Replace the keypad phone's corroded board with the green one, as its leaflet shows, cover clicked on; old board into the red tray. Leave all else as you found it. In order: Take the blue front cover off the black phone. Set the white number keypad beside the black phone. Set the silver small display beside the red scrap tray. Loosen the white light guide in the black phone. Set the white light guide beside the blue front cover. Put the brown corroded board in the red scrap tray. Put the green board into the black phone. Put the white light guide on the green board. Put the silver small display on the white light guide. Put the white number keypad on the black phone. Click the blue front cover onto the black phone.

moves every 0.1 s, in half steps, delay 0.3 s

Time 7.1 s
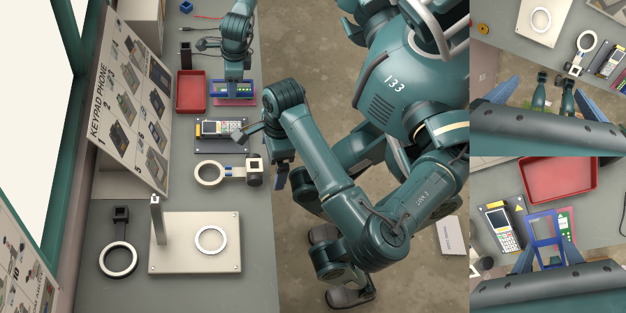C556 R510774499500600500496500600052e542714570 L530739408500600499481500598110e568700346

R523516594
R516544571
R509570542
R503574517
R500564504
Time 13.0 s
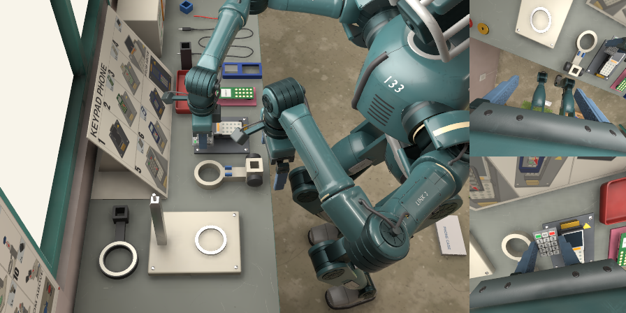C556 R487781451501600500496500600042e519718516 L530739408500600499481501598110e568701346

R491548496
R498528499
R500512500
hold
hold
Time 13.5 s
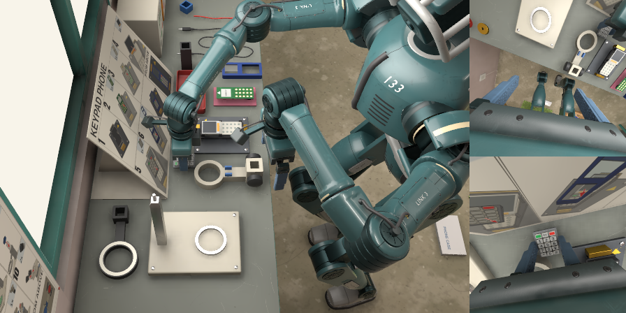C556 R478793445500600500496500600042e519725506 L530739408500600499481501598110e568701346

hold
R500500500500500500512
hold
hold
hold
R500488500
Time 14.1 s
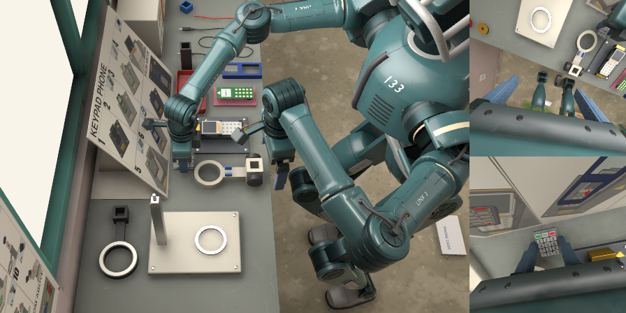C556 R478794445500600500496500600049e519726506 L530739408500600499481501598110e568701346

R500470500
R506448507
R516432523
R531440543
R548468564
